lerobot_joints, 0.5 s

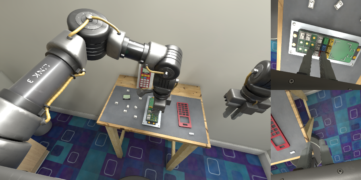R joints 121 45 -123 123 -70 13 -9, 447 -318 111, 0 0 -100, -13 -99 0, 18. L joints 102 -6 -108 91 -70 11 95, 467 -36 40, 0 0 -100, 100 -6 0, 18. Torso joints 608. Base. Camera 129 13 541, 67 11 -73, 17 -99 0
{"right_j1.pos": 121.1, "right_j2.pos": 45.1, "right_j3.pos": -122.9, "right_j4.pos": 122.7, "right_j5.pos": -70.2, "right_j6.pos": 13.1, "right_j7.pos": -8.9, "right_grip.pos": 16, "left_j1.pos": 101.5, "left_j2.pos": -6.4, "left_j3.pos": -108.2, "left_j4.pos": 91.4, "left_j5.pos": -70.3, "left_j6.pos": 11.1, "left_j7.pos": 94.6, "left_grip.pos": 16, "t1.pos": 607.8, "forward.pos": 0.0, "left.pos": 0.0, "turn_left.pos": 0.0}

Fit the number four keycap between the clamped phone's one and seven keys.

{"right_j1.pos": 121.1, "right_j2.pos": 45.1, "right_j3.pos": -122.9, "right_j4.pos": 122.6, "right_j5.pos": -70.2, "right_j6.pos": 13.1, "right_j7.pos": -9.0, "right_grip.pos": 16, "left_j1.pos": 103.6, "left_j2.pos": -1.0, "left_j3.pos": -110.1, "left_j4.pos": 88.7, "left_j5.pos": -70.0, "left_j6.pos": 14.1, "left_j7.pos": 84.5, "left_grip.pos": 16, "t1.pos": 607.9, "forward.pos": 0.2, "left.pos": 0.0, "turn_left.pos": 0.0}
